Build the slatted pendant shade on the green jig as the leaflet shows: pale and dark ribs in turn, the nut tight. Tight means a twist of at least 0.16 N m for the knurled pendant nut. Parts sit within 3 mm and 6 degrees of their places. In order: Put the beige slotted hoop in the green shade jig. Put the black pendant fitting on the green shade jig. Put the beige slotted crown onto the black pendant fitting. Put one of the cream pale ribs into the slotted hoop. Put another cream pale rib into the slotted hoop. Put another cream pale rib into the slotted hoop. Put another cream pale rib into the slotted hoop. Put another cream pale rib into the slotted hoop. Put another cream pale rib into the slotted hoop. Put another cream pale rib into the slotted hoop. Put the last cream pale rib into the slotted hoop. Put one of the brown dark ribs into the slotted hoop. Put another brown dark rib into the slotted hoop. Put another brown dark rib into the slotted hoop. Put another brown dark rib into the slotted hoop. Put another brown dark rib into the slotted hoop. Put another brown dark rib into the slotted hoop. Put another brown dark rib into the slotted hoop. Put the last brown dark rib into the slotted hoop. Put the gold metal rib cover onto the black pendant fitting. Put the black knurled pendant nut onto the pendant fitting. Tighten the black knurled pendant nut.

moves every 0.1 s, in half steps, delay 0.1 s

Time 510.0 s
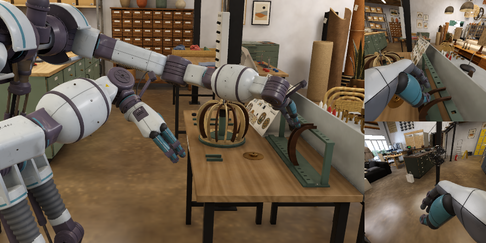C517 R495599487557581513523500403015t521540654i533575655m509575655e390577418 L617612606557581513510509401013t521459653i533425654m509425654e494566635

L509512509
L505508506
L504504503
hold
hold
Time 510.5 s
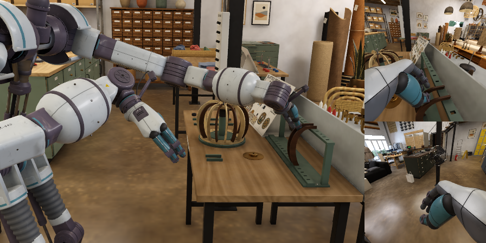C517 R495599487557581513523500403015t521540654i533575655m509575655e390577418 L619615607557581513509509401013t521459653i533425654m509425654e494567633

hold
Lt501493500i498503500m498504500
hold
Lt501492499i498503500m499505500
Li499504500m499505499
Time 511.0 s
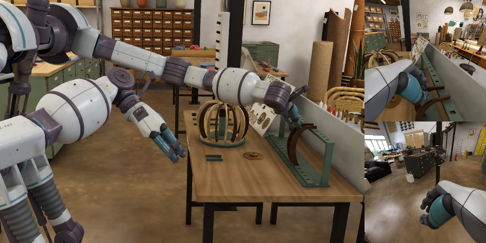C517 R495599487557581513523500403015t521540654i533575655m509575655e390577418 L619615607557581513509509401004t522453654i531428654m507428654e494566633

Lt500495498m499506498
Lt500495498i499505499m499507497
Lt500493498i499507498m500507497
Lt500490497i499508497m500507496
Lt501488496i499508497m500507496
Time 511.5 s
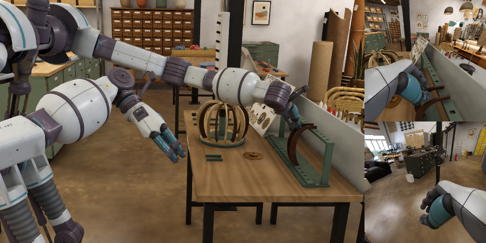C517 R495599487557581513523500403015t521540654i533575655m509575655e390577418 L619615607557581513509509401001t522454653i530432654m506432653e494566632

Lt500487496m500507496
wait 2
L498498501
L498494501
L498488501
L498482501
L498478501
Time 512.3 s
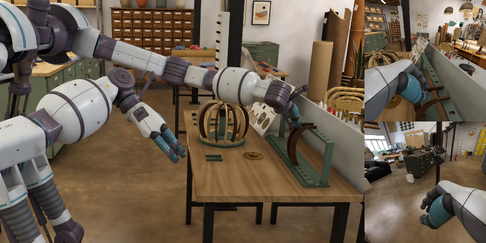C517 R495599487557581513523500403015t521540654i533575655m509575655e390577418 L619614607557581513509509401000t521454653i529433654m505433653e494566633

L498482501
L500488500
L502494499
hold
L500498500
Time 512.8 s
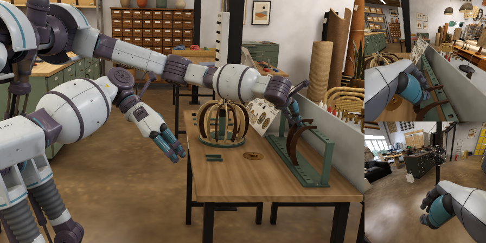C517 R495599487557581513523500403015t521540654i533575655m509575655e390577418 L619610607557581513509509401000t521454653i529433654m505434652e494565634

hold
hold
L482494500500502500500
L463488503500508500500e492508563
L440478511500514500500e483510601
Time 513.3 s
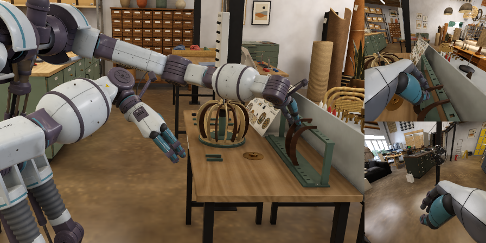C517 R495599487557581514523500403015t521540654i533575655m509575655e390577418 L617609607557581512508509401000t521454653i529433654m505434652e494565635

L424470519498518501500e473510620
L427466534498522501500e466504624
L441466551498522501500e461494620
L462468570498522501500e459486616
L478468586498522501500e457480615
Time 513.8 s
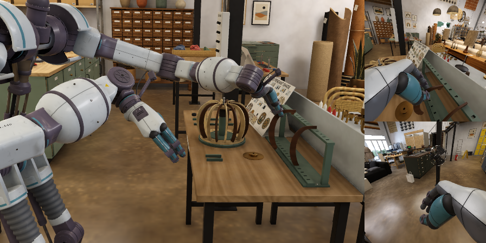C517 R495599487557581514523500403015t521540654i533575655m509575655e389577418 L600601615559580502491509401000t521454653i529433654m505434652e487567665

L492468601498522501500e451476614
L500466611498522501500e446470608
L500464613498522501500e441466603
L500464613497522499500e438466598
L500466613497522499500e437468592
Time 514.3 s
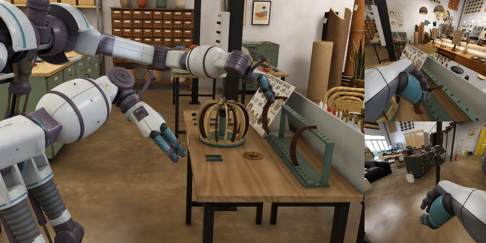C517 R495599487557581514523500403015t521540654i533575655m509575655e390577418 L599592642558581490472508404000t521454653i529433654m505434652e474560693

L502466612497522499500e435464584
L503466614498522501500
L503464614497522499500
L501468614497522499500
L502466612497522499500
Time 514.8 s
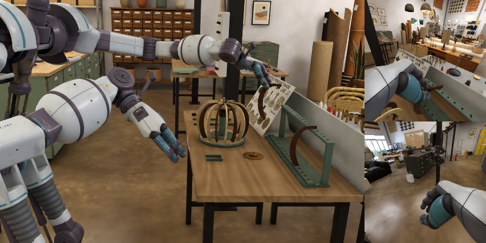C517 R495599487557581514523500403015t521540654i533575655m509575655e389577418 L599583673554581476452507413000t521454653i529433654m505434652e455550717

L502464612497522499500e445462549
L498466607499522498500e448462543
L488466601499522498500
L478466591497522499500
L464472578498522501500
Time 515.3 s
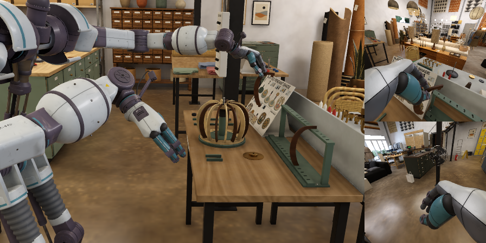C517 R495599487557581514523500403015t521540654i533575655m509575655e389577418 L598575697549580466437506423000t521454653i529433654m505434652e444543726

L453472565497522499500
L441472551497522499500
L428476540498522501500
L412478526498522501500
L402478515498522501500
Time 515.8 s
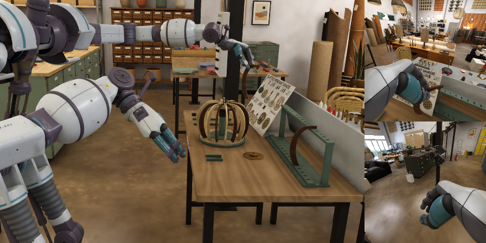C517 R495599487557581514523500403015t521540654i533575655m509575655e389577418 L583568711541580457423505436000t521454653i529433654m505434652e428535735

L394478508498522501500
L391482503498522501500
L396488500496520502500e404454519
L405496500496520502500
L420508499496518502500
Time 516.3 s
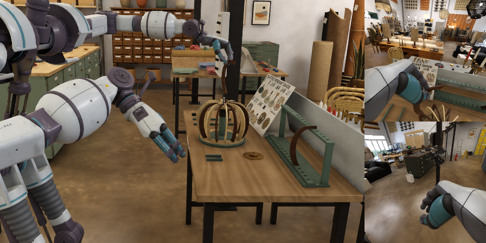C517 R494599487557581514523500403015t521540654i533575655m509575655e389577418 L553563712532580449412505453000t521454653i529433654m505434652e398519744

L436522498498514501500
L454538495499510503500
L469552493499508503500
L486564491
L497574490498502501500
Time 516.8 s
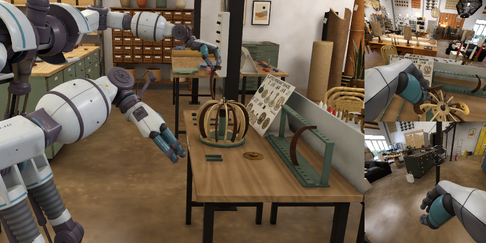C517 R495599487557581514523500403015t521540654i533575655m509575655e390577418 L541572711528580446408505460000t521454653i529433654m505434652e390515744

L502580490498502501500
L503580489
L503580489
L504578491
L504576491
